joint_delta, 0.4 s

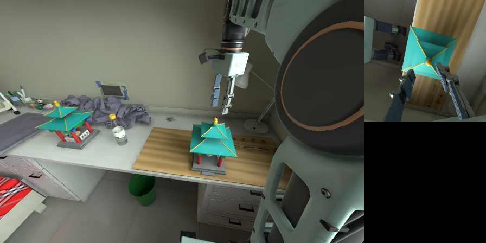R joints -40 7 -35 77 4 97 65, 440 69 359, 0 0 -100, 86 50 -1, 52. Torso joints 217. Base. Camera 6 148 589, 79 12 -59, 15 -99 0

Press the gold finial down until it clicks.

R494476506482487538512531 B500500500
